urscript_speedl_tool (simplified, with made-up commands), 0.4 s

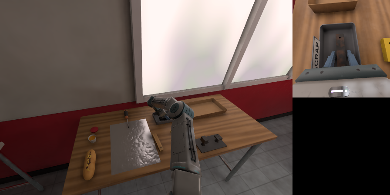R 177 745 777, 58 81 13, 26 -3 -97, 39. Base. Camera 768, 0 57 82, 100 0 0

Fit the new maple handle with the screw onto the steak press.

speedl(in_tool([0.060, 0.003, -0.082, 0.00, 0.00, 0.01]), a=5)
rq_move(165)
set_base([0.000, 0.000, 0.000])
